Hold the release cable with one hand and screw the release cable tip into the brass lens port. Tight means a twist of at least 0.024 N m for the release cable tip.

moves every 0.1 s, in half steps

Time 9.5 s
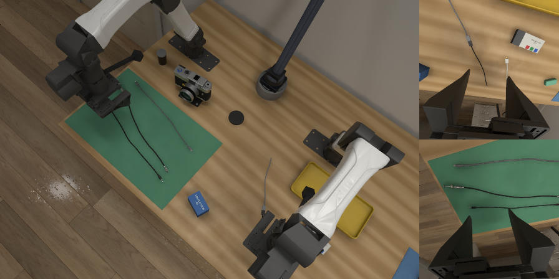C567 R447704368503600502576499435075 L559706271500600501576501435075

hold
R506502494496494500500
R514504483491486500500
R523506469484476500500
R535508453476466503460
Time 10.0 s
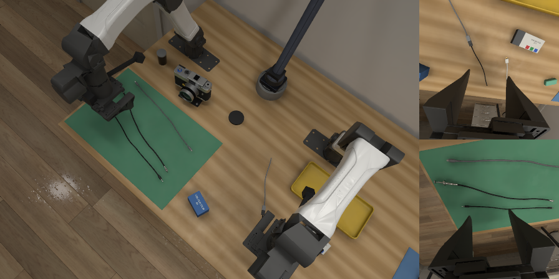C567 R450706363503600495583495445073 L559706271500600501576501435075

R539508444471460503460
R540508442470458502464
R537508445470458502500
R538508446470458502500
R539506444471458503500
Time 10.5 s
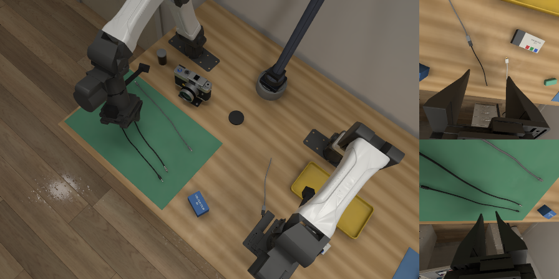C567 R459708349507596472597487480026 L559706271500600501576501435075

R542506443471458503500
R541508445470458502500
R543508446470458502500
R544512444472458501500
R544518440472458501500
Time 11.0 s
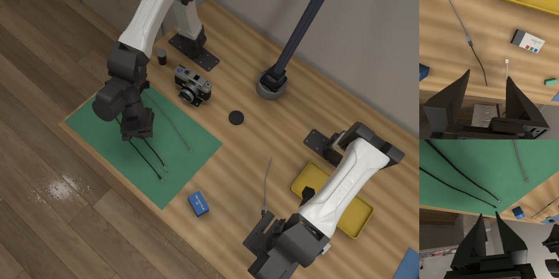C567 R469711335520587454597488519026 L559706271500600501576501435075

R545528438472458501500
R547538439475460500500
R544544444478466499500
R537540452482472499500
R527530467487480500500
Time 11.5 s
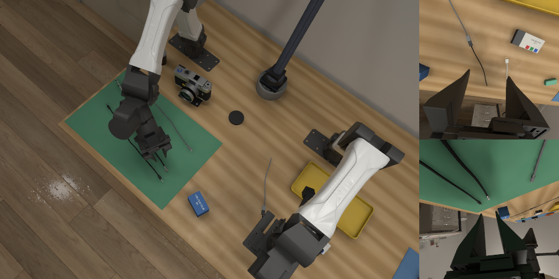C567 R479719322534577446588495548026 L559706271500600501576501435075

R518520480491486500500
R509512491
hold
R505506498500498500500
hold
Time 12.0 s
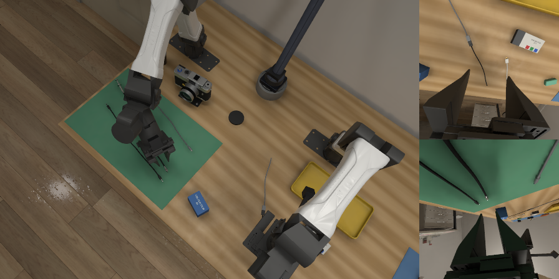C567 R481720320536575445586497551026 L559706271500600501576501435075

R503506499500498500494
R503512499
R505518498502500501500
R505524496
R506530494502502501500
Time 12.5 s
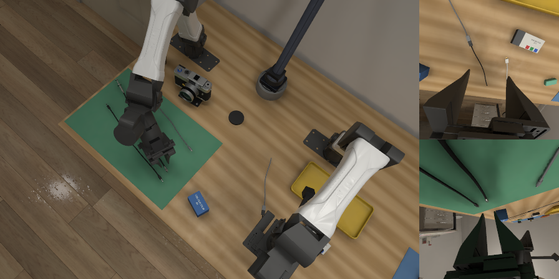C567 R481723319535576445586497551020 L559706271500600501576501435075

R507536492
R504538493
R503534495
R501528498
R502520501
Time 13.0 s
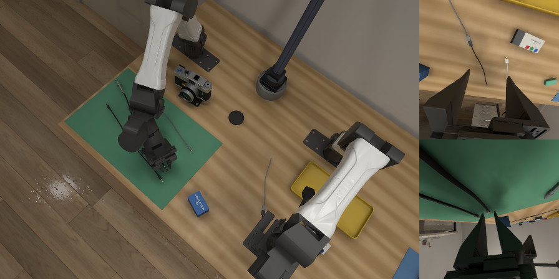C567 R482729318535576445586497551020 L559706271500600501576501435075

R502516501
hold
R502510501502502501480
hold
hold
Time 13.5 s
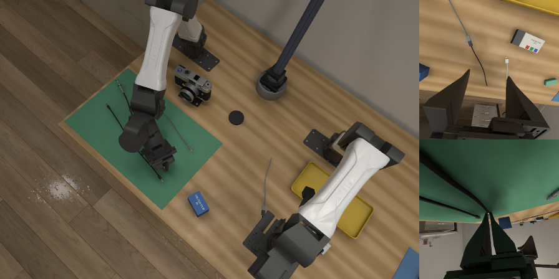C567 R482730317534575444586498550006 L559706271500600501576501435075

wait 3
R495482509501498503500 L481500519498510508500
R489454517501498507500 L459498542496522516500
R485422528501496512500 L434498567493534526500
R477402538500496516500 L416496584491542534475
R474396548499496518500 L407494593489548537500
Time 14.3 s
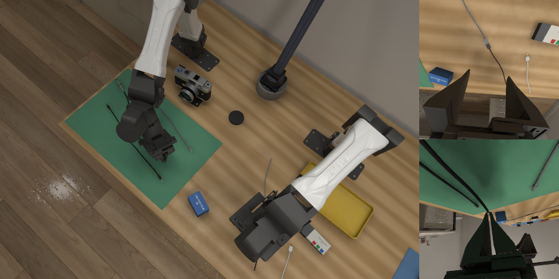C567 R479718323531579446585502553006 L547706283484599499560509421067

R474402556499496518500 L407492593491548538500
R474410565502494517500 L407492593491548538500
R472414573504494518500 L406490595491550538500
R473414576506494519500 L404486598491552538500
R473414576504494518500 L407486597492552539500
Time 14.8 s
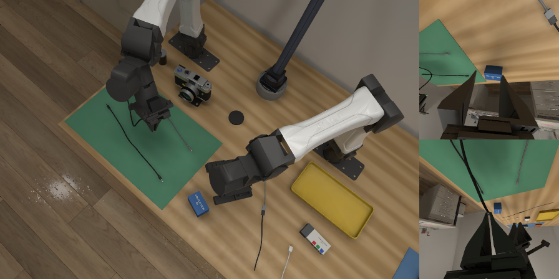C567 R473696339521584449581514557006 L523704307454589505518515403050

R472414573503494520500 L407488597492552539500
R471416575503494520500 L407492597493554537500
R473416576504494518500 L406494599492554539500
R475418575504494518500 L406502599494554540500
R480428562503494515500 L406508599494554540500
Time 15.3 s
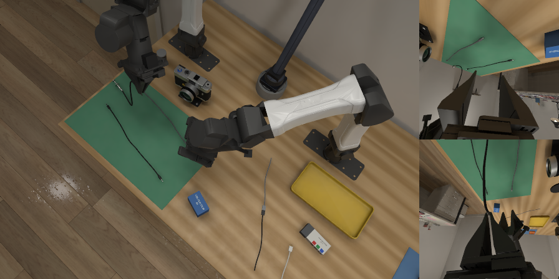C567 R466676357510587453575524562006 L499702331432569526470506405050

R485444549502496513500 L407510597494552540500
R488462535 L411516597495552538500
R492476523500498504500 L417518594498550538500
R495484513 L429518580498542533500
R499490506 L445516564497532526500
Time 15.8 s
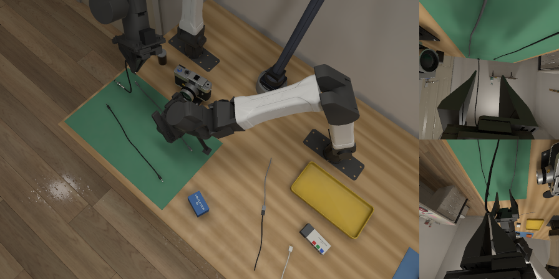C567 R463668364507589454572528564006 L478706353430548553435487425050

L463512544498522517500
R499494502499500502500 L479508527499514511500
L490506515
L494504506
hold
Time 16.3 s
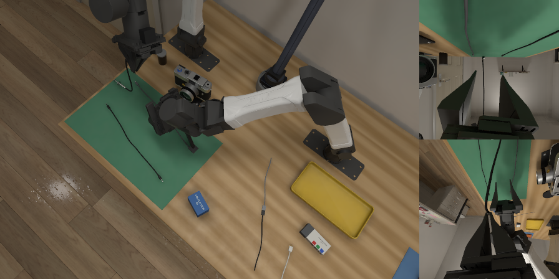C567 R463668364506589454572528564006 L473707358432543559429481432050

hold
hold
hold
hold
L489500517506502501496
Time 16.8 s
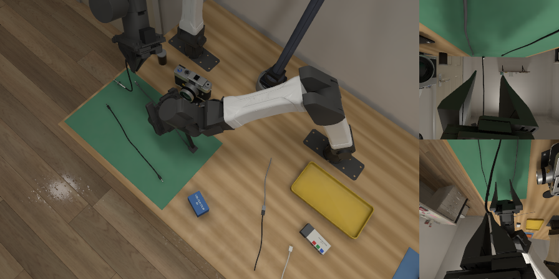C567 R463668364507589454572528564006 L473707358432542559429481432050

L479496530515504501500
L466492545523504503496
L459490555528504504500
L454488564530504503500
L451488565532506504500
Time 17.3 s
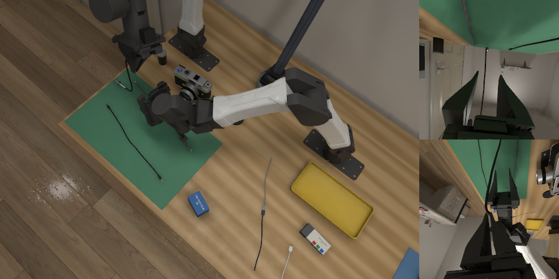C567 R463668364507589454572528564006 L465705369432529568428492431042

L451492562528504504500
L453498557520502502500
L460506549
L470512538
L479512527501500498500
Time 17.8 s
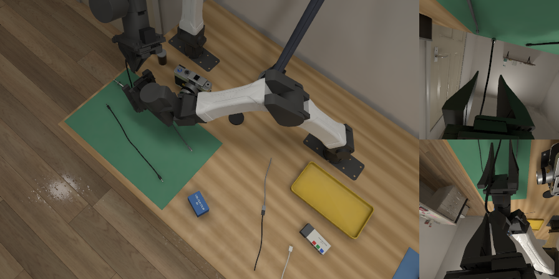C567 R463668364507589454572528564006 L454704381433518572427500432042

L487510516501500498496
L493508508
L497508505501500498496
L498506504
L499506502499500497496
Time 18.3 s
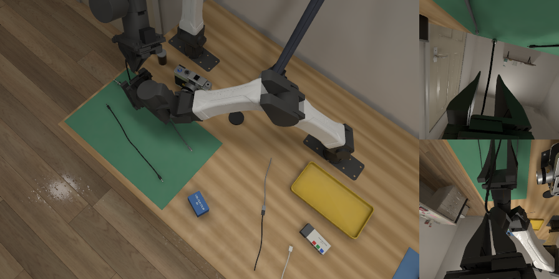C567 R463668364507589454572528564006 L452705383433517572427500432034

hold
L500508504501500498496
hold
L499508506501500498496
hold
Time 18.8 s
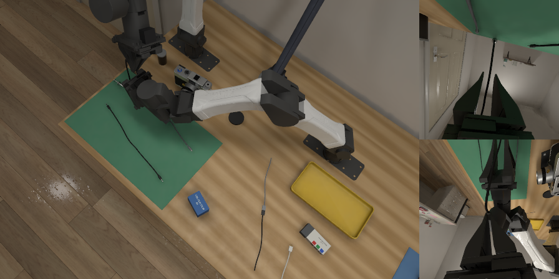C567 R463668364506589454572528564006 L452705383433517572427501432022

L499508502498500499496
hold
L501508503501500498496
L501506503501500498500
L499508502499500497496
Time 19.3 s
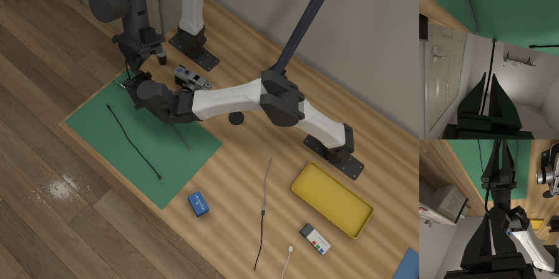C567 R463668364506589454572528564006 L452704383433517572427501432014

hold
L501506507500500500497
hold
L499506502500500500497
hold
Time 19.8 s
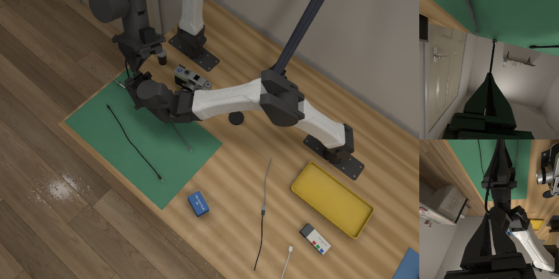C567 R463668364506589454572528564006 L452705383433518572427501432002

hold
hold
hold
L499506502500500500506
R503502506502498501500 L503504495495502504500
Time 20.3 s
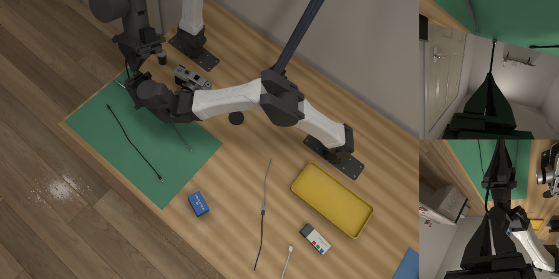C567 R463668364506589454572528564006 L452705383433518572427501432003

R512512511506496501500 L507498483487504516506
R520526518512496499500 L516500475475510525500
R529538522516494500500 L521494461463512539500
R531542526517492498500 L520488454458514548500
R531544526516492500500 L523484453456516551500
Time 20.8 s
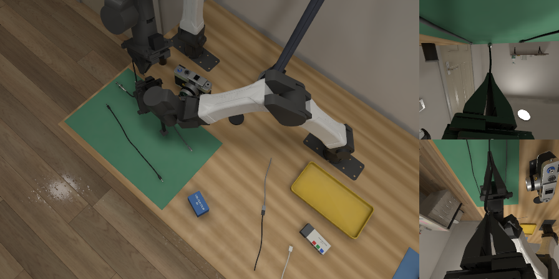C567 R468675368509592463569521569006 L456707376435519573425469442003

R531544526518494501500 L525486459455516553500
R533542527518494501500 L529494468455516553500
R531542526518492501500 L534504475455516553500
R531544526518492501500 L537512477454516552500
R531544526516492500500 L537514477455516550500
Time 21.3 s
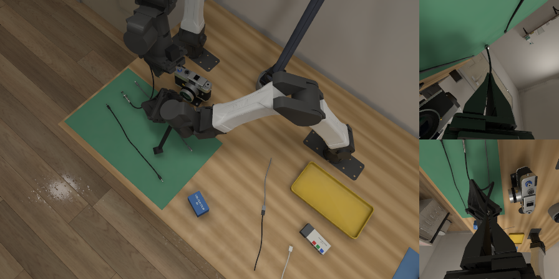C567 R476686374511597479564509576006 L464709368436521574444422473003

R531546526516492500500 L537514477455516550500
R530544525518492501500 L534510480458514548500
R530544525518492501500 L532508483464514542500
R530542525516494500500 L525504488473510533500
R529542522516494500500 L516502491482508524500
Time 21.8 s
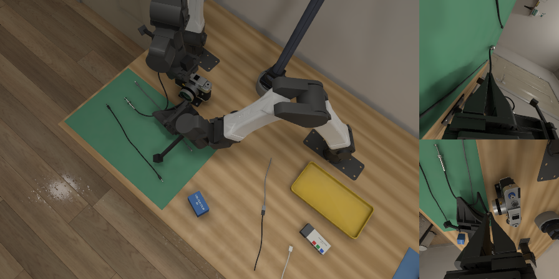C567 R484697381514599495558496581006 L472715364437523574474404508003

R525538516512496499500 L510496494489504517500
R521534511507498499500
R514526508
R507516504
R502506501 L501496498499500502500
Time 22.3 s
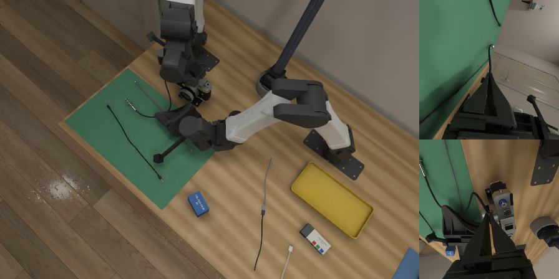C567 R489704383515599501556491582006 L473715364437523575480403513003

R500502500499500502500
hold
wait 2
R500502500499498502500
R499506502
R499510506499498502500
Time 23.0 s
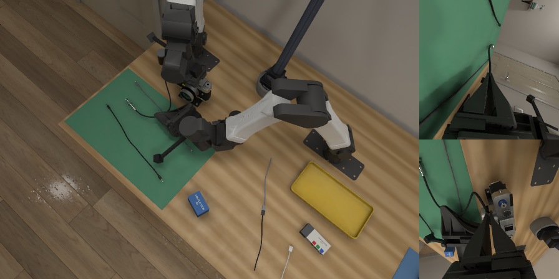C567 R489705384514599502556491582006 L473715364437523575480403513003

R499512506499496502500
R500510504499498502500
R503506499
R504504497499500502500
R501504498
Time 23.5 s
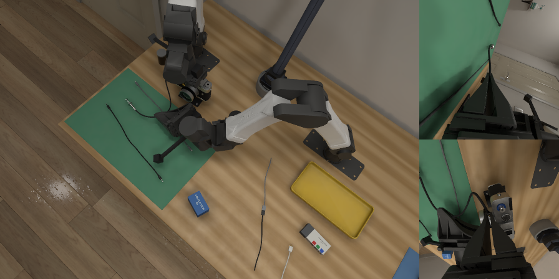C567 R490707385514599502555491583006 L473715364437523575480403513003

hold
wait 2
R501502498
hold
R499502497
R499504497
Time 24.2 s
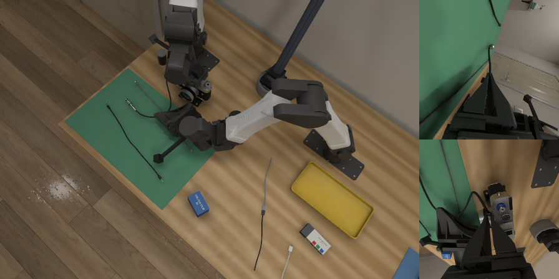C567 R490707384514599502555491583006 L473715364437523575480403513003

R501506498
R502506496
R502506496
hold
R501506498
R504506497
hold
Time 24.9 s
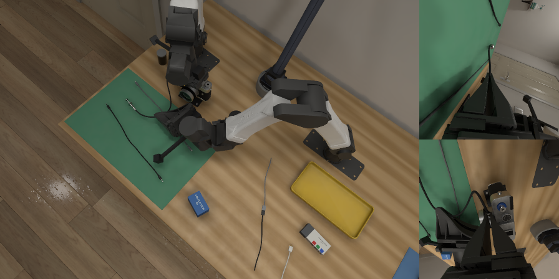C567 R491708384513599502555491583006 L473715364437523575480403513003

hold
R505506496498502499500
R507504492498504495500
R508504489503508490500
R510502485510514485500
R510504485517520482500
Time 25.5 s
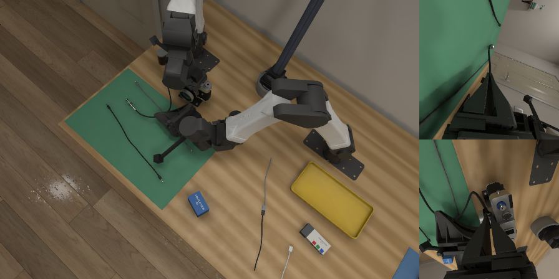C567 R490708384518598508560483578006 L473715364437523575480403513003

R510504485519522478500
R508504486519522481500
R507504488516520483500
R503504490509514491500
R498502495504506497500
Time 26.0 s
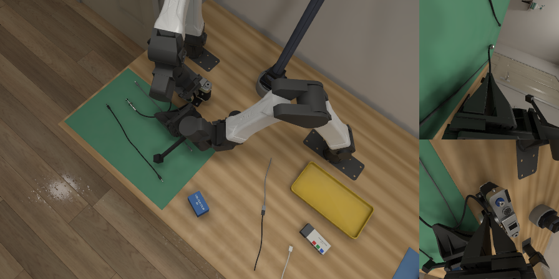C567 R491707384528594520567466566006 L473715364437523575480403513003

R495500502504504502500
R492498507504502505500
R492498507
R492498507505502503500
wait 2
R501496519506504497507
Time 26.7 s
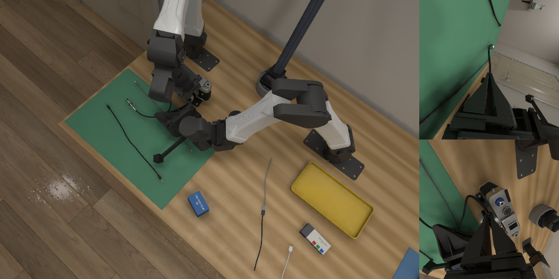C567 R490707384529594521567465565006 L473715364437523575480403513003

R509494530508508489500
R510494533508514481500
R510494533506520476500
R510494533505526471500
R510494533502530467500
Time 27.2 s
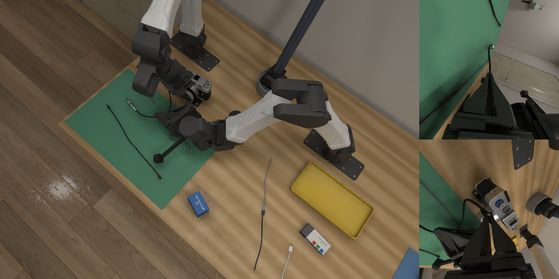C567 R491707385547588509569457558006 L473715364437523575480403513003

R510494533502532467500
R508494532501532469500
R509494530501532469500
R507494524499530472500
R501494514495524479500
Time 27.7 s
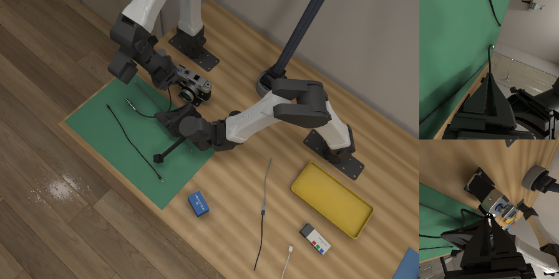C567 R491707384567573484571446545006 L473715364437523575480403513003

R495496504493518487500
R494496503494512494500
hold
hold
R495500502513510498506
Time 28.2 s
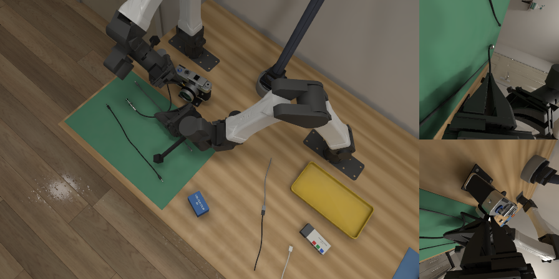C567 R491707384569568477571443542006 L473715364437523575480403513003

R496502500524520493500
R496500500536530483500
R498500499545536476500
R498500499547538473500
R497502501547538473500
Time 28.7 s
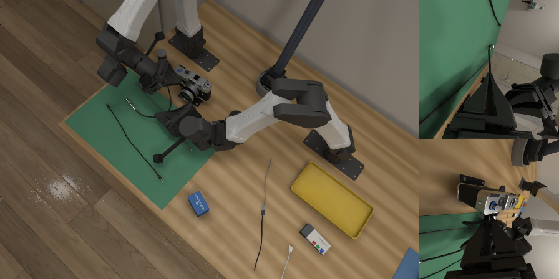C567 R491707384575563479564423500006 L473715364437523575480403513003

R497502501540534476500
R497502501533526481500
R497502501519516490500
hold
hold
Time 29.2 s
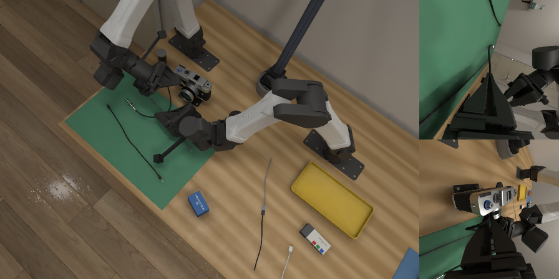C567 R491707384578559478554419476006 L473715364437523575480403513003

R499502502514510491500
R499500502529522484500
R501500503542532477500
R501502503547538471500
R501504503551542469500
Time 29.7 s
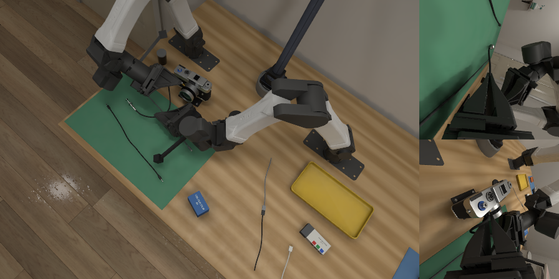C567 R491707384582552475531424443006 L473715364437523575480403513003

R499504502552544471500
R501504503545536476500
R501504503536528481500
R499504502521516486500
hold
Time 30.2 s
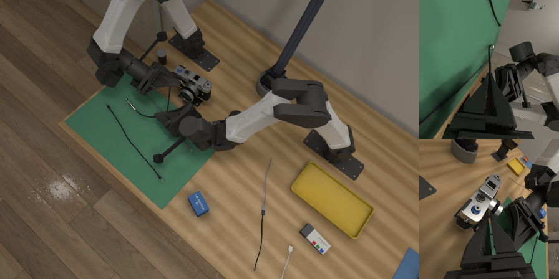C567 R491708384583546469502441419006 L473715364437523575480403513003

hold
R499502502500502500510
R499502502500502500508
R501504507502496501500
R502500508490484510500
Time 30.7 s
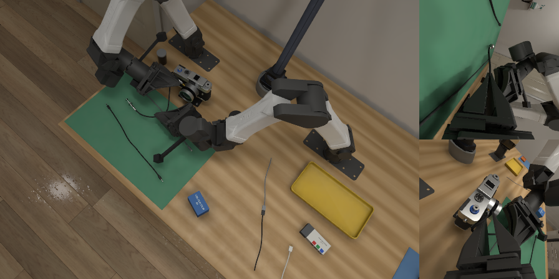C567 R491708383583545468503440420014 L473715364438523575480403513003

R501496507473472520500
R502496505459460530500 L500496496
R500498504448454533500
R498500504443450535500
R497500501443450535500
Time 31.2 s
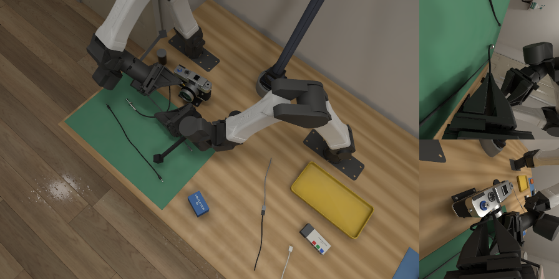C567 R491708384580555477543420458014 L473715364437523575480403513003

R501500503443450535500
R501500503443450535500
R501502503443450535500
R501502503443452535500
R501502503443450535500
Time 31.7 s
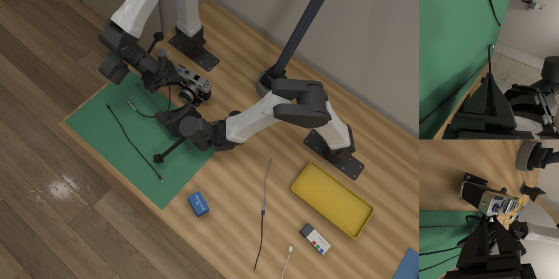C567 R491708385571567478571433522014 L473715364437523575480403513003

R499502502443452533500
R500502500453458529500
R499500502463466523496
R501500503478480515500
R501502503492492507497
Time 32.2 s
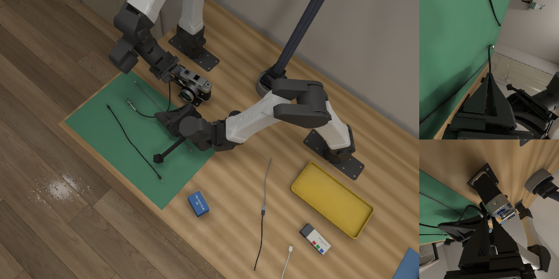C567 R491708384564573474569460560006 L473715364437523575480403513003

hold
R500502500500498500497
hold
R500502500503500499500
R498500499514512491506
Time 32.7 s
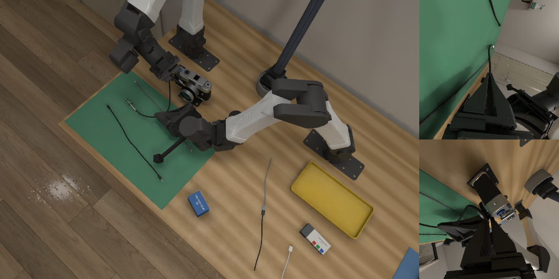C567 R491708385564572475570458558006 L473715364437523575480403513003

R499500497528524481500
R499498497542536473500
R499500497551544469500
R499500497557550467500
R500500496559550466500
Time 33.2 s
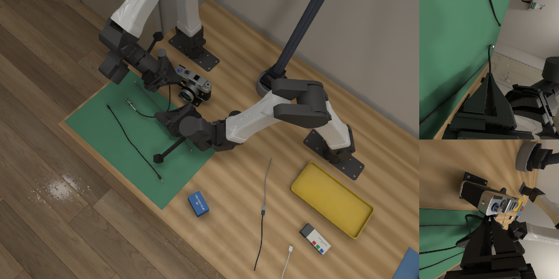C567 R491707384573565479568427510006 L473715364437523575480403513003

R500500496557550465500
R502500496557550465500
R503500499558550463500
R504502500558550463500
R504504500558550463500
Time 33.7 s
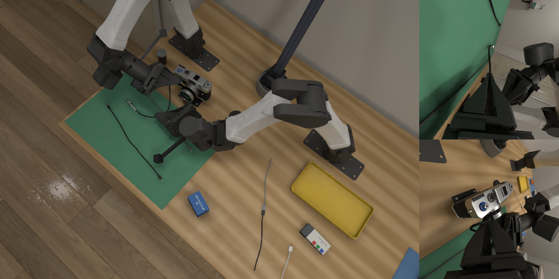C567 R491707384581553475535423447006 L473715364437523575480403513003

R503504499557548465500
R504504497551542469500
R503504499537532477500
R501504498521518486500
R503504499508508493500
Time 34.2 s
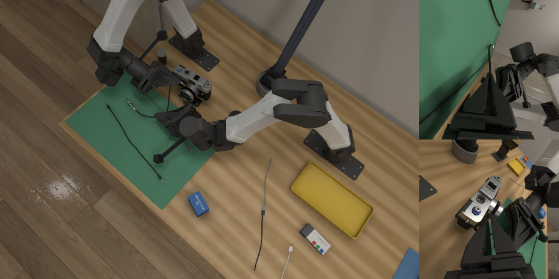C567 R491707384583546469503441419006 L473715364437523575480403513003

hold
hold
hold
R501504498501500498510
R501504498501500498508
hold
